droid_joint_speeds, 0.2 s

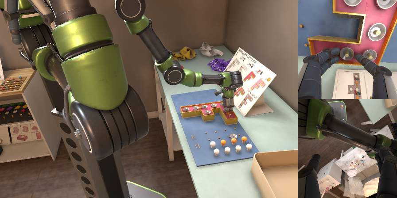R joints 29 79 128 20 115 -14, 234 -342 1600, 0 0 -100, 100 0 0, 126, tips 0 -75 146, 12 74 147, -12 74 147. L joints 35 20 59 -39 -80 -85, 454 560 868, 2 -2 -100, -54 84 -2, 35, tips 0 27 145, 12 -25 146, -12 -26 146. Torso joints 791. Base. Camera 624 -626 1736, -42 71 -56, 89 45 -9

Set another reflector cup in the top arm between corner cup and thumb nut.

[-0.01, 0.00, 0.00, 0.00, 0.00, 0.00, 0.00, 0.000, 0.000, 0.000, 0.000, 0.000, 0.000, 0.000, 0.000, 0.000, -0.07, 0.27, -0.32, 0.12, -0.75, 0.92, 0.70, 0.000, 0.000, 0.000, 0.000, -0.010, -0.001, 0.000, 0.000, 0.000, 0.000, 0.000, 0.000, 0.00]
